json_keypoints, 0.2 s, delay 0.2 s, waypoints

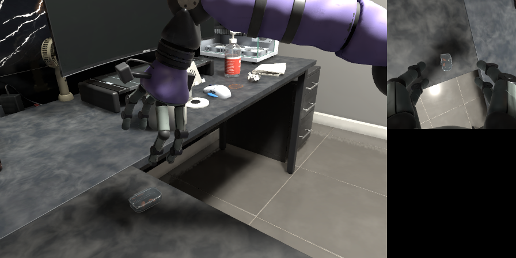R 257 699 149, 3 36 -93, 85 48 22, 94, tips 18 -55 147, 18 55 147, -18 55 147, -18 -55 147. Camera -225 648 399, 90 -6 -44, -9 -100 -4
{"arm": {"points": [253.3, 655.0, 260.4, 208.9, 671.3, 136.3, 305.5, 725.9, 161.1], "thumb": [18.4, -55.0, 146.9], "index": [18.4, 54.7, 146.7], "middle": [-18.4, 54.5, 146.7], "ring": [-18.4, -54.8, 147.1]}}

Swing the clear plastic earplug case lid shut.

{"done": true}
